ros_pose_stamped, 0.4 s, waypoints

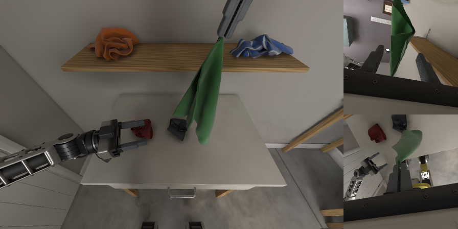R 379 -99 1281, 8 18 -98, -9 -98 -18, 2. L 338 97 1006, 25 -97 -3, 97 25 0, 66. Base. Head 0 49. Camera 118 0 1344, 66 0 -75, 0 -100 0
right_pose: {position: {x: 0.3793, y: -0.0987, z: 1.2807}, orientation: {x: -0.994, y: 0.051, z: -0.033, w: 0.091}}
right_gripper: {position: 0.0025}
left_pose: {position: {x: 0.3385, y: 0.0965, z: 1.0059}, orientation: {x: 0.440, y: 0.568, z: -0.427, w: 0.550}}
left_gripper: {position: 0.0663}
base: {forward: 0.0000, left: 0.0000, turn_left: 0.000}
head: {pan: -0.001, tilt: 0.850}

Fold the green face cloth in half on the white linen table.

right_pose: {position: {x: 0.3793, y: -0.0987, z: 1.2808}, orientation: {x: -0.994, y: 0.051, z: -0.033, w: 0.091}}
right_gripper: {position: 0.0033}
